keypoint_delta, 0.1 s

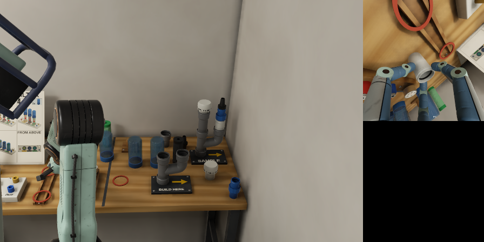R -399 835 1032, -18 85 50, -29 -53 80, 39, tips 0 -28 146, 23 13 147, -24 14 147. Base. Camera 896, 2 50 87, 100 -4 0

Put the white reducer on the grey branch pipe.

R500498500495491514505510486t500511496i485491493m515492493 B500500500
